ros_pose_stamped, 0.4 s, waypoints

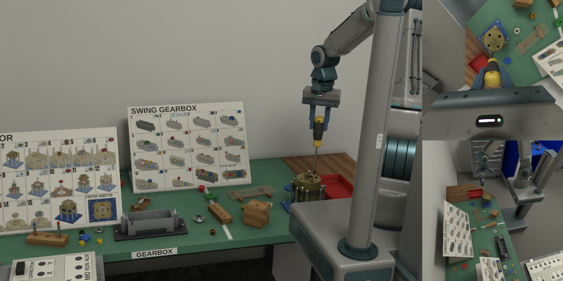R 478 13 278, 1 -1 -100, 54 84 0, 31. Base. Camera -1018 715 846, 91 -21 -36, -22 -97 2
pose: {position: {x: 0.4779, y: 0.0131, z: 0.2782}, orientation: {x: 0.279, y: 0.960, z: -0.003, w: 0.008}}
gripper: {position: 0.0311}
base: {forward: 0.0000, left: 0.0000, turn_left: 0.000}

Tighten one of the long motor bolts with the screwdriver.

pose: {position: {x: 0.4767, y: 0.0129, z: 0.2709}, orientation: {x: 0.200, y: 0.980, z: -0.002, w: 0.016}}
gripper: {position: 0.0219}
